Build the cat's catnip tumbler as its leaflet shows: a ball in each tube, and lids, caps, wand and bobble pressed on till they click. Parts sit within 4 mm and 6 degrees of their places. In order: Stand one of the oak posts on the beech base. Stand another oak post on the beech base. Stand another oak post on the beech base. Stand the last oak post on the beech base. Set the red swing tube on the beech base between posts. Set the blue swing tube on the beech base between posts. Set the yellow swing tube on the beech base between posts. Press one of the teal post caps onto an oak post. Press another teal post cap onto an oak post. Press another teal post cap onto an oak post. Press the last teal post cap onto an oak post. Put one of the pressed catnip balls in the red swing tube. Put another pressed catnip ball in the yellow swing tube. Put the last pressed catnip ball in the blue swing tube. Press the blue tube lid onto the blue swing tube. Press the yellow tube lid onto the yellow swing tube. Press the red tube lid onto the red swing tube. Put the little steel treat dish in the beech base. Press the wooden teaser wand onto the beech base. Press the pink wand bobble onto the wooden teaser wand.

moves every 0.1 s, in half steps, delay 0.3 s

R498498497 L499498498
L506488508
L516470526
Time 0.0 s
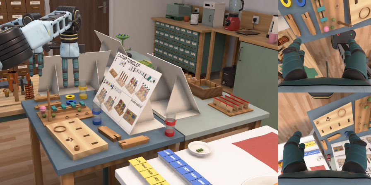C521 R439589516500600500477500597112t519434631i519566631m481566631r481434631e417546443 L385605589500600500522500403112t519566631i519434631m481434631r481566631e315577605

L529448545
L539430563
L546418573
L548412576
L547414574e554432496
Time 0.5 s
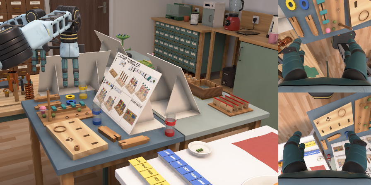C521 R439589516500600500477500597112t519434631i519566631m481566631r481434631e417546443 L388600594500600499523499403112t519566631i519434631m481434631r481566631e318575605

L543422568
R498500497 L533434557
L523450543
L514466527
hold
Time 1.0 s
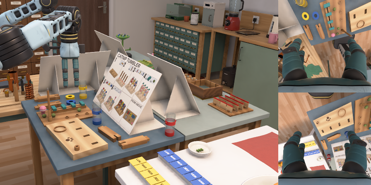C521 R440589516500600500477500597112t519434631i519566631m481566631r481434631e417546443 L398584609499600498522499403112t519566631i519434631m481434631r481566631e328563606

L502492503
hold
hold
hold
hold
L498498497
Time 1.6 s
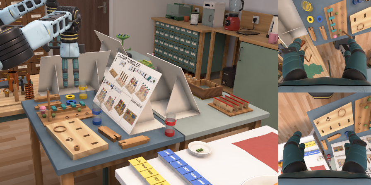C521 R439589516500600500477500597112t519434631i519566631m481566631r481434631e417546443 L401579614500600500523500403112t519566631i519434631m481434631r481566631e333558604

L497496495
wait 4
L498496494502500499500
L502492489505498497500
L503486480509496496500
L506476474514492492500
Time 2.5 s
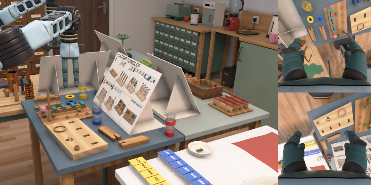C521 R439589516500600500477500597112t519434631i519566631m481566631r481434631e417546443 L401578614500600500523500403112t519566631i519434631m481434631r481566631e333558604

L509468464519488489500
L509460454523486484500
L511452446527482476500e502494499
L511444439531480468500e503492498
L515442438538480461500e504496499
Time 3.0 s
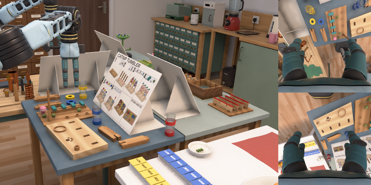C521 R439589516500600500477500597112t519434631i519566631m481566631r481434631e417546443 L402575610505599509528507404112t519566631i519434631m481434631r481566631e332556604

L528450456551488457500e506496498
L546470489561504462500e507502500
L564494528572522477500e508508501
L576510556581536494500e508514504
L581518570593546511500e506518505
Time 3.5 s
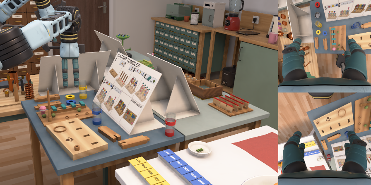C521 R439589516500600500477500597112t519434631i519566631m481566631r481434631e417546443 L407564600525589538542525413112t519566631i519434631m481434631r481566631e333555604

L582518567603554525500e511522505
L581514556613560536500
L580512534623564546500
L581512507633566553500
L577512478640566560500
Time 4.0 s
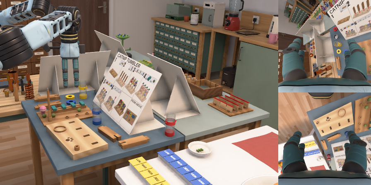C521 R439590516500600500477500597112t519434631i519566631m481566631r481434631e417546443 L423565613542554573518574435112t519566631i519434631m481434631r481566631e335557604

L571510455646566559500
L557498453648564550500
L532482465643560537500
L506480481634556528500
L489496484628550525500
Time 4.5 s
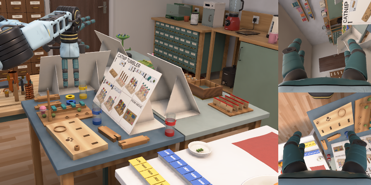C521 R440589516500600500477500597112t519434631i519566631m481566631r481434631e417546443 L441566612568500574472593526112t519566631i519434631m481434631r481566631e335562605

L485514472624548528500e414616482
L493518459621546530500e439598479
L502504457612544531500
L503482473597540534500
L494460495574536539500e509518499
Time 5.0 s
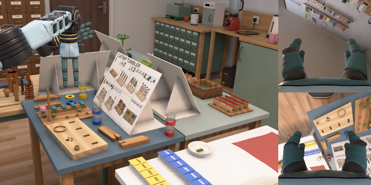C521 R439589516500600500477500597112t519434631i519566631m481566631r481434631e417546443 L443562606591468525483526595112t519566631i519434631m481434631r481566631e319579605

L475438513544534542500e514506502
L453422523517528545500e518496505
L431418527499524547500e517482507
L417428524488518552500e516472508
L417460517480514565500e517454510
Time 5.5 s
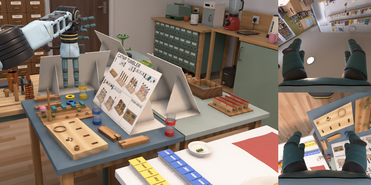C521 R440590516500600500478500597112t519434631i519566631m481566631r481434631e417546443 L442557601598490483513471595112t519566631i519434631m481434631r481566631e316588604

L437518505473506590500e520426511
L464580498470494611500
L478620501473480622500
L472628510480466621500
L456612524486456612500e526372484
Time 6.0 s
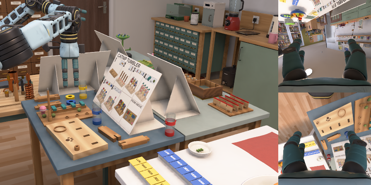C521 R439589516500600500477500597112t519434631i519566631m481566631r481434631e417546443 L428550605591531471532494594112t519566631i519434631m481434631r481566631e319582605

L439588535494448602500e524380476
L429564542499444589500e527392472
L423540544504444578500e524406468
L426522540507446566500e524418468
L432508535509450557500e524430468
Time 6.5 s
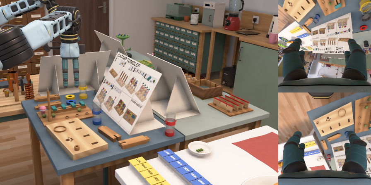C521 R440590516500600500477500597112t519434631i519566631m481566631r481434631e417546443 L420575610547586481498522597112t519566631i519434631m481434631r481566631e323558604

L440500530511456546500e522440472
L448494524509464538500e520454476
L460492516508472526500e515464480
L471492511505480518500
hold
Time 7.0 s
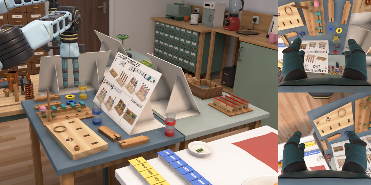C521 R439589516500600500477500597112t519434631i519566631m481566631r481434631e417546443 L405580619510599496456508589112t519566631i519434631m481434631r481566631e327542598

hold
L496498498
L498498497501500502500
hold
L498498497
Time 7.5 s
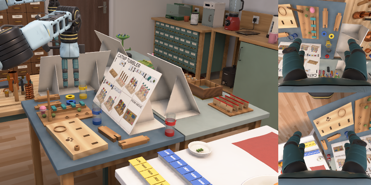C521 R439589516500600500477500597112t519434631i519566631m481566631r481434631e417546443 L400579621500600500445501584112t519566631i519434631m481434631r481566631e329537596

R500498493t500506500i500494500m500494500r500506500 L498502497t500494500i500506500m500506500r500494500
R505500469t500512500i500488500m500488500r500512500 L498516497500500497500t500488500i500512500m500512500r500488500
R512502440t500512500 L498534497502500496500t500488500i500512500m500512500r500488500
R518506407t500511500i500489500m500489500r500511500 L498552497504500495500t500489500i500511500m500511500r500489500
R523508383t500511500i500489500m500489500r500511500e519500394 L498568497506500491500t500489500i500511500m500511500r500489500
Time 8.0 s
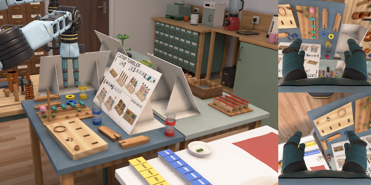C521 R440589515500600500477500597110t519437631i519563631m481563631r481437631e417546443 L400579621500600500445500584110t519563631i519437631m481437631r481563631e329537595

R527508371t500511500i500489500m500489500r500511500e512504384 L497578495508500490500t500489500i500511500m500511500r500489500
R527508368t500511500i500489500m500489500r500511500e503506386 L497586495506500488500t500489500i500511500m500511500r500489500
R526508367t500511500i500490500m500490500r500510500e497512387 L497588495508500487500t500489500i500511500m500511500r500489500
R526508367t500510500i500489500m500489500r500511500e489516390 L498590497510500486500t500489500i500511500m500511500r500489500
R528508366t500505500i500496500m500496500r500504500e484520394 L497588495510500486500t500496500i500510500m500510500r500490500
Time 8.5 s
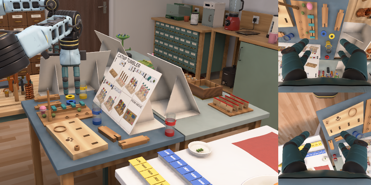C521 R444591495500600501477499597074t519456631i519546632m481546632r481454632e420546425 L400592621505600503445500584074t519544631i519454631m481454631r481546631e324542598

R528508366t500503500i500496500m500496500r500504500e479522400 L498588494510502486500t500496500i500505500m500505500r500495500
R529508364t500503499i500497499m500497499r500503499e472522405 L498588494510502486500i500501499m500501499r500499499
R529510364t500509498i500486498m500486498r500514498e468524410 L497590495510500486500t500492499i500508499m500508499r500492499
R528510366t500503499i500496499m500496499r500504499e465526415 L495590496510500486500t500499500i500502500m500502500r500498500
R528508366t500498500i500499500m500499500r500501500e462526422 L495588496510500486500i500501500m500501500r500499500
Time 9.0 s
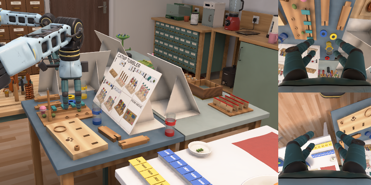C521 R450593469500600501477499597054t519466631i519536632m481536632r481464632e418550402 L400611621514598510445500584051t519534631i519466632m481466632r481534631e317552601

R528508366t500495501i500504501m500504501r500496501e459524428 L495588496510500486500t500503500
R529508367e461524437 L497588495510500486500
R526508377r500498500e462522446 L498584497508500487500
R522508389i500501500m500501500 L496578498506500488500
R517506412 L496568498
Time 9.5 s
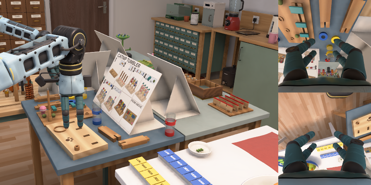C521 R457595441500600501477499597048t519468631i519532631m481532631r481468631e410555384 L400630621524596516445500584047t519532631i519469631m481469631r481532631e315553601

R513504435 L496558498503500493500
R507502461 L496544498504500495500
L497530500
L497518500
hold
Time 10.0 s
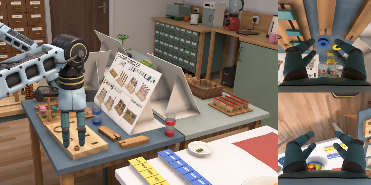C521 R461596422500600501477499597050t519467631i519533631m481533631r481467631e404559375 L400645621530593520445500584048t519532631i519468631m481468631r481532631e316556603

hold
hold
L499498498
hold
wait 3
R496498498 L498498501
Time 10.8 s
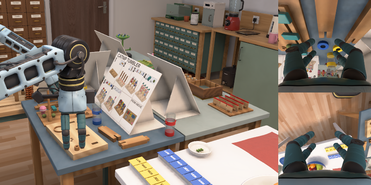C521 R461596421500600500477500597050t519467631i519533631m481533631r481467631e403559374 L400648621531593521445500584048t519532631i519468631m481468631r481532631e317558603

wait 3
L498524501
L497548502
L497558502
L497552502t500495500i500505500m500505500r500495500
L497532500
Lt500495500i500505500m500505500r500495500
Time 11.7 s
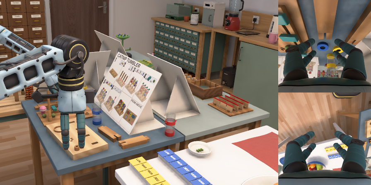C521 R461596420500600500477500597050t519467631i519533631m481533631r481467631e403559374 L400651621531593520446500584048t519532631i519468631m481468631r481532631e318560604

L499504498502500499500t500495500i500505500m500505500r500495500
Lt500495500i500505500m500505500r500495500
Lt500498499i500504499m500503499r500497499
Lt500496499i500508498m500506498r500494498
hold
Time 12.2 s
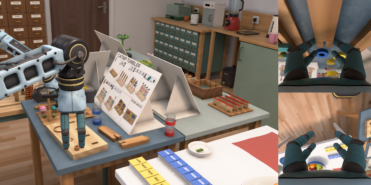C521 R461596421500600500477500597050t519467631i519533631m481533631r481467631e403559374 L400658622531593521445500584038t519527631i519473631m481473631r481527631e319565605

Lt500494499i500509498m500506499r500494499
hold
L496494498498500501500r500498500
L492468496492500510500m500501500
L485436493488500521500
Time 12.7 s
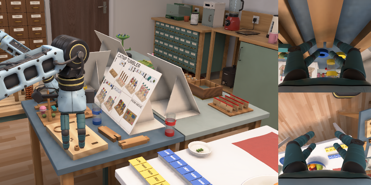C521 R461596421500600500478500597050t519467631i519533631m481533631r481467631e403559374 L400658621531593521445500584036t519526631i519474631m481480629r481520629e319565605

L480404489480500531500
L476384483475500537500
L473374480472502540500
L476370476473504538500
L492376464480512527500
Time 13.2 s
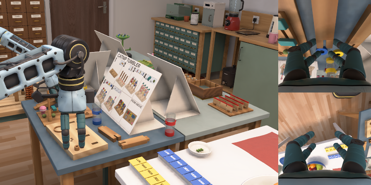C521 R461596421500600500477500597050t519467631i519533631m481533631r481467631e403559374 L398650621523596516445499584036t519526631i519474631m481483629r481518629e318562604

L513388449488520514500
L530416442493526505500
L541442440496526501500
L546462443496524498500
L559470434496526498500e595620492
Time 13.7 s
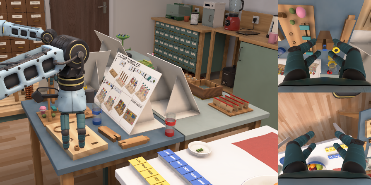C521 R461596421500600500478500597050t519467631i519533631m481533631r481467631e403559374 L395625615502600500450501586036t519526631i519474631m481483629r481518629e319562605

L575472416498536497500e608564487
L588474399498544494500e612532485
L594478390498550494500e609510482
L593484388497552492500e603494479
L590488388496554491500e596484477
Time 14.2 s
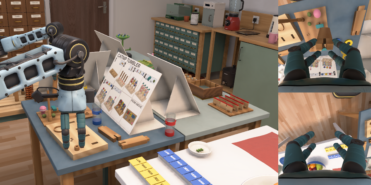C521 R461596421500600500477500597050t519467631i519533631m481533631r481467631e403559374 L404617603502600497465504594035t519525631i519475631m481483629r481518629e333588605

L587494387496556491500e589476474
L585498384495556489500e589470470
L584500383496556488500t500494499i500508499m500502500r500498500e588472462
L580502380496556488500
L576506378496556488500
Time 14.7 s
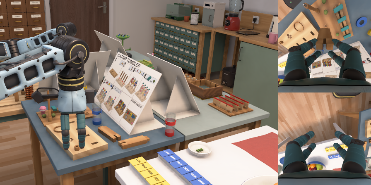C521 R461596421500600500478500597050t519467631i519533631m481533631r481467631e403559374 L426614579504600494504506600033t519525631i519476631m481483629r481518629e355588601

L572510376496554488500
L568512374496552488500
L565514374498550487500t500496499i500507498m500498500r500502500
L561516371498548487500t500497500m500497501r500503501
L560520370498546487500i500505499m500496501r500504501
